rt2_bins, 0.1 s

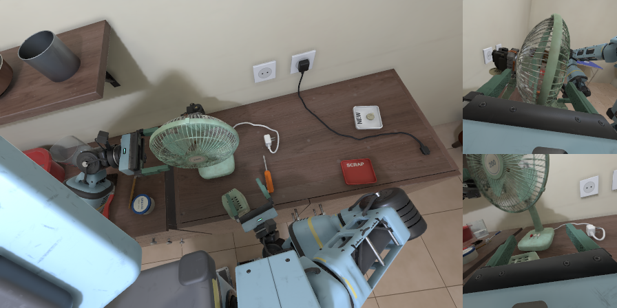R 341 -230 112, 98 19 8, 19 -98 -2, 100. L 482 -57 282, -13 -99 -7, -99 13 0, 110. Base. Camera 170 -266 786, 42 6 -91, -26 -95 -18

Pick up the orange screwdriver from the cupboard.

0 134 113 119 126 153 115 22 128 128 128 128 128 128 0 128 128 128
